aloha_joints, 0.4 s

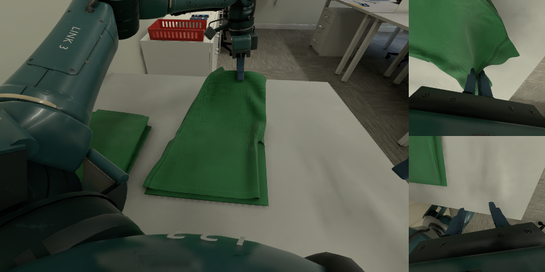R joints 116 40 -102 99 -55 88 -167, 415 -132 943, -18 19 -96, 68 -69 -26, 54. L joints 114 32 -119 59 -59 82 -40, 601 262 911, 5 -12 -99, 87 49 -1, 8. Torso joints 245. Base. Head 35 45. Camera 96 47 1175, 58 40 -71, 57 -82 0
[1.985, 0.555, -2.078, 1.022, -1.034, 1.434, -0.703, 0.07, 2.032, 0.701, -1.787, 1.736, -0.954, 1.539, -2.920, 0.49, 0.245, 0.000, 0.000, 0.000, 0.609, 0.785]

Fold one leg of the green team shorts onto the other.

[2.118, 0.613, -2.099, 1.220, -1.009, 1.452, -0.582, 0.04, 2.031, 0.702, -1.788, 1.737, -0.955, 1.538, -2.920, 0.49, 0.246, 0.000, 0.000, 0.000, 0.609, 0.785]
